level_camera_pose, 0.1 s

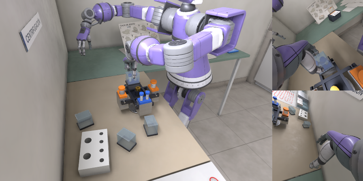R -316 404 1045, 0 100 0, -27 0 -96, 81, tips 15 -1 125, 24 95 126, 6 95 125, -10 40 66. L -23 475 870, 2 100 -1, 32 -2 -95, 43, tips 16 -15 124, 23 -73 125, 6 -72 125, -10 -43 56. Base. Camera 657, 0 56 83, 100 0 0
R421601511500600500473500404081t500500500i500500500m500500500r500500500 L494619467502600499532498405043t500500500i500500500m500500500r500500500 B500500500

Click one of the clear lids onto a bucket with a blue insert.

L494619467502600499532498405028t503460488i498520495m500520492
